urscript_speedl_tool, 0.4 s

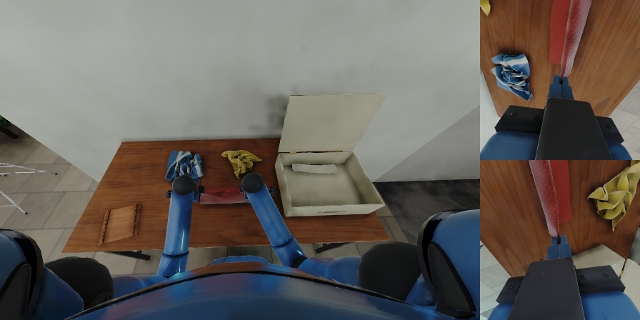R 42 714 339, -1 95 31, -4 -31 95, 5. L -198 714 331, -1 95 31, 4 31 -95, 4. Base. Camera 873, 0 80 60, 100 0 0

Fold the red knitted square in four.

speedl(in_tool([0.000, -0.089, 0.044, 0.16, 0.00, 0.00]), a=5) # right
rq_move(244) # right
speedl(in_tool([-0.001, 0.089, 0.044, -0.15, -0.01, 0.00]), a=5) # left
rq_move(255) # left
set_base([0.000, 0.000, 0.000])
